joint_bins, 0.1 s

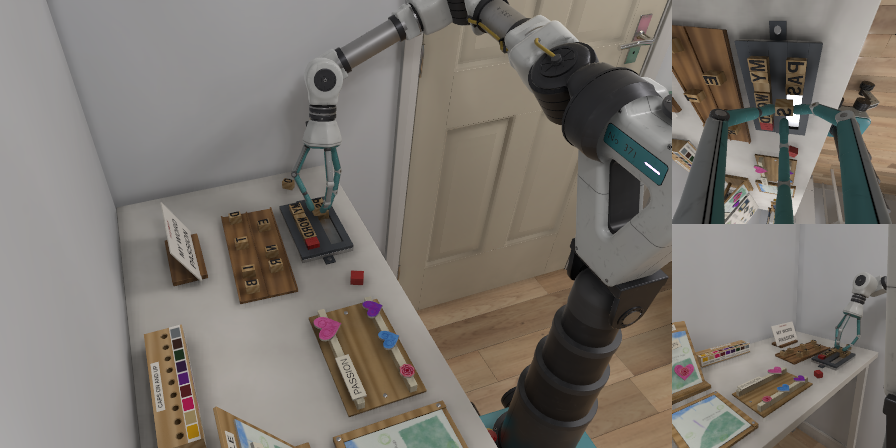R joints 54 98 -78 97 -67 59 16, 386 -478 67, 12 31 -94, -90 44 3, 22, tips 0 -20 200, 17 11 200, -9 6 200. Torso joints 366. Base. Camera 655 490 892, -23 -72 -66, -95 30 0

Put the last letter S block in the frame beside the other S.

128 128 128 128 128 128 128 10 128 128 128 128 128 128 128 128 128 128 128 128 128
